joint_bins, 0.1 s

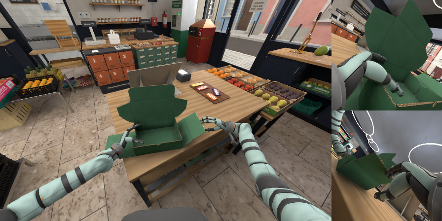R joints 29 28 9 59 153 -104 -59, 514 -252 931, 25 83 -50, 14 48 87, 55, tips 13 5 104, 18 73 106, 4 73 105. L joints 22 48 -48 102 68 18 45, 482 101 934, 24 -96 -11, -95 -21 -21, 81, tips 14 11 102, 18 -89 104, 4 -89 105. Torso joints 282. Base. Camera 121 -7 1417, 74 -5 -67, -6 -100 0

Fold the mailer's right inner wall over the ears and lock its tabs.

125 122 129 136 120 133 129 175 128 128 128 128 128 128 128 128 128 128 128 128 128 128 128 128 255 128 128 128 128 128 128 128 128 128 128 128 128 128
